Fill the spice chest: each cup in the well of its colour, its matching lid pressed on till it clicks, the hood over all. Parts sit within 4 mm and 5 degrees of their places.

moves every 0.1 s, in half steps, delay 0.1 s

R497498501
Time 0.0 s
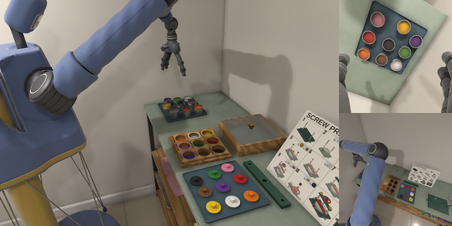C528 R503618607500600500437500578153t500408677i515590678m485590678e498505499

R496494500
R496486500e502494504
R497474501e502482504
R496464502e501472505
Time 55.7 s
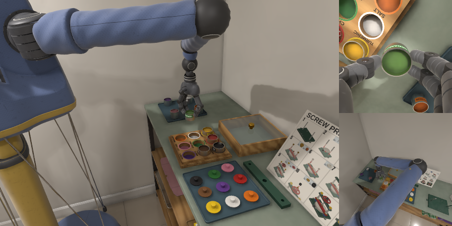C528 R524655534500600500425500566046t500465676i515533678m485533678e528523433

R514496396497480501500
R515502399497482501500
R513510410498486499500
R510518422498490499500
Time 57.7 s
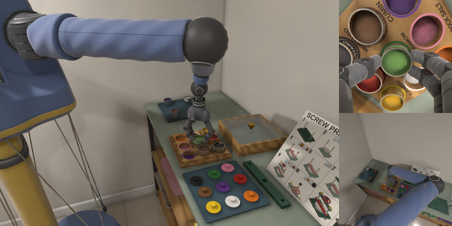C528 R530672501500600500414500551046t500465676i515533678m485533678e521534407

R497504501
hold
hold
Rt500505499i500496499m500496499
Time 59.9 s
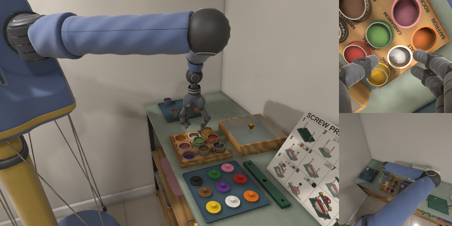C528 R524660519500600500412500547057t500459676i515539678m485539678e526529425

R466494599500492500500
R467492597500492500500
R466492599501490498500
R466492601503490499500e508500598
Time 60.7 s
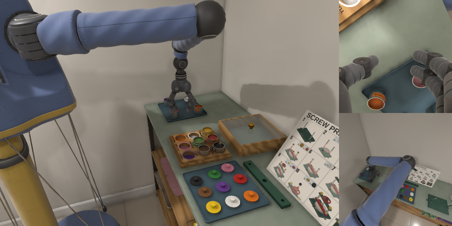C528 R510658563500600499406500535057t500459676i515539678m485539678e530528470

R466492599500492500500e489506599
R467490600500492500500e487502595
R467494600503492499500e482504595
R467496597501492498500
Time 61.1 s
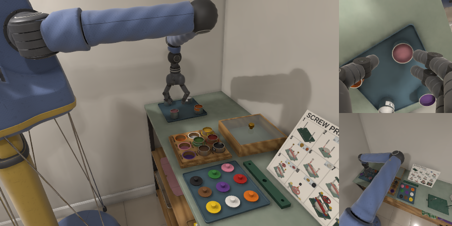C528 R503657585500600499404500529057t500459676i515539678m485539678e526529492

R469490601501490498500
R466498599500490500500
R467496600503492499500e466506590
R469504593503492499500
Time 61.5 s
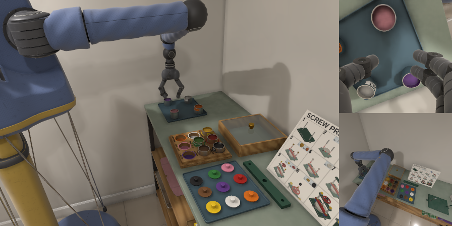C528 R496656607500600499402500522057t500459676i515539678m485539678e519530513

R471512583
R478516564501498498500
R485522540
R491516518
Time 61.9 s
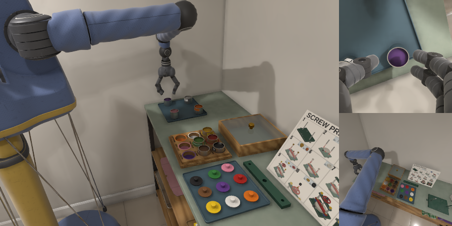C528 R491660624500600499402500519057t500459676i515539678m485539678e512533527

R495506504
R497498501
hold
hold
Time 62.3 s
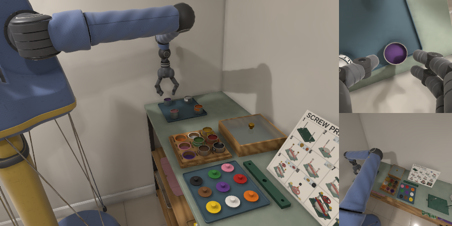C528 R490662625500600500402500519057t500459676i515539678m485539678e512534527

R499512502
R499528502
R500544500
R498550499e493530512
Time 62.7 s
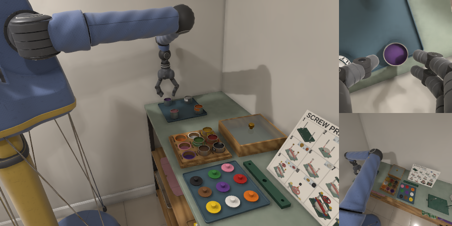C528 R490666625500600500402500519057t500459676i515539678m485539678e511538528

R496542500e493528512
R497524501e495518509
R498510499e498514503
hold
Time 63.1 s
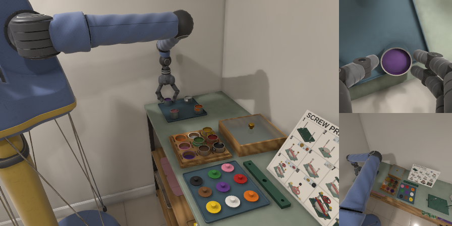C528 R491674625500600500402500519057t500459676i515539678m485539678e510542529

R497498498
hold
Rt500504500i500496500m500496500
Rt500505500i500495500m500495500
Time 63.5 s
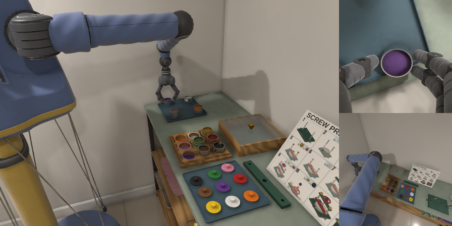C528 R491675625500600500402500519057t500460676i515539678m485539678e510542529

Rt500505500i500495500m500495500
Rt500505500i500495500m500495500
Rt500500501i500501500m500495500
Rt500502500i500499500m500499500
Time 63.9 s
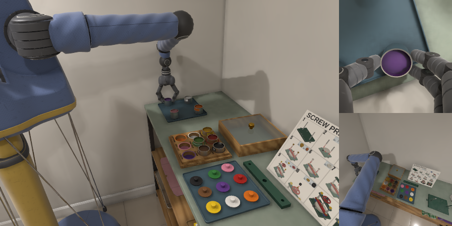C528 R491674625500600500402500519048t500464677i515535678m485533678e510542529

Rt500506498i500496499m500497499
Rt500511497i500493498m500494498
R497496501i500492498m500493498
R497482501m500492498
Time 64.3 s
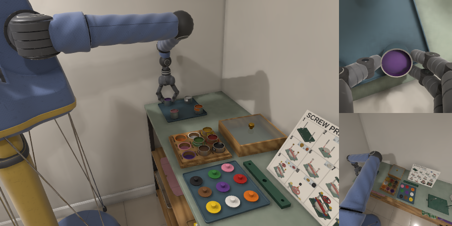C528 R491675625500600500402500519046t500465676i515534678m485533678e510542529

R497466498t500510498i500492499
R499446483
R502432462
R508442432500504500500
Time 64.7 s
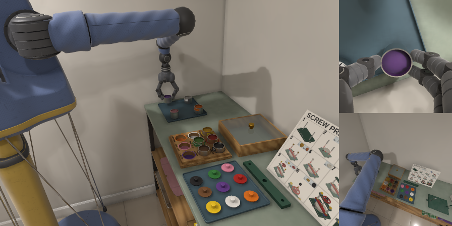C528 R491664621501600500402500519045t500466676i515534678m485533678e514535523

R512464407499506502500e538474418
R517480396499506502500
R515488394499508502500
R513494393497508501500
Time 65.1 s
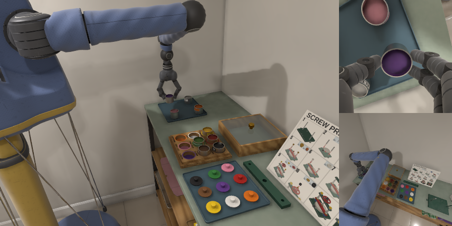C528 R495659599500600501403500524045t500466676i515534678m485533678e523531503

R515492394498508499500
R513494393498508499500
R513494393499508502500
R515492394499508502500
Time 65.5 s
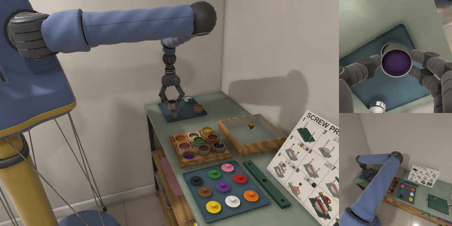C528 R499658576500600501405500530045t500466676i515534678m485533678e528531480

R515492394497508501500e510486399
R515492394497508501500e504482404
R512492395497508501500e501492398
R515490394500508500500e496496387
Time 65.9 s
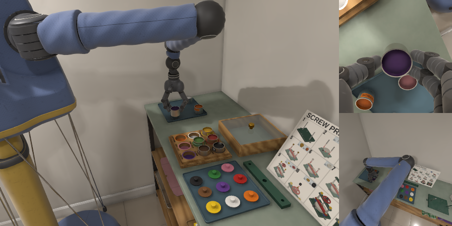C528 R504657552500600500407500536045t500466676i515534678m485533678e530528457

R513494393500508500500e491504384
R513492393500508500500e485502386
R513492393497508501500e482500388
R515492394497508501500e476500389
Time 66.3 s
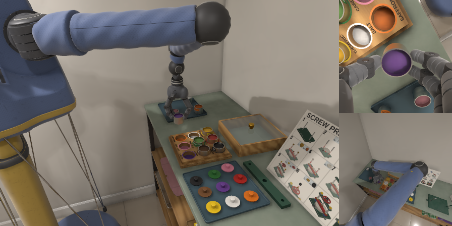C528 R508656528500600501409500542045t500466676i515534678m485533678e528528431

R515492394498508499500e469506385
R513492393498508499500e464504387
R513494393500508500500e457506387
R514494396500508500500e451508388
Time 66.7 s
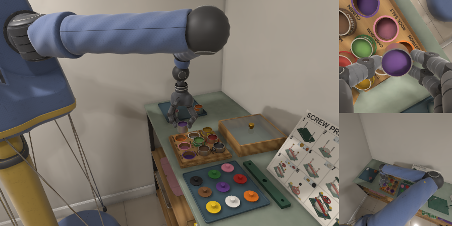C528 R512655505500600501412500547045t500466676i515534678m485533678e520528405

R514498396497508501500e449514392
R512508404e451516404
R512514416500504500500
R508522441
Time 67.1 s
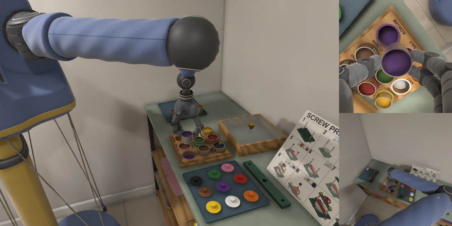C528 R516657483500600501414499551045t500466676i515534678m485533678e509531384

R504520467498500499500
R500510488
hold
hold
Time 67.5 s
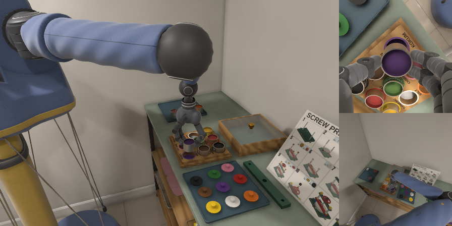C528 R517661479500600500414500551045t500466676i515534678m485533678e507532381

R497496501
R497498501
R496510500
R495524501
R495532501
